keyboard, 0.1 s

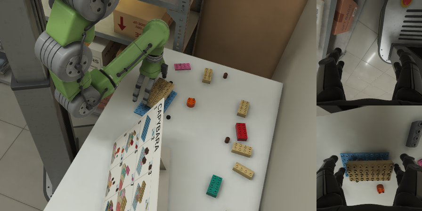R 31 957 829, -2 100 1, 47 0 88, 126, tips 18 -81 143, 18 80 143, -18 73 146, -18 -73 147. L -312 1330 1095, -10 99 11, 17 13 -98, 126, tips 18 74 147, 18 -74 147, -18 -74 147, -18 74 147. Base. Camera 1815, 5 79 61, 100 -6 0

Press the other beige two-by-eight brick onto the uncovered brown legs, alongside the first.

R> r4 index 0 -2 0
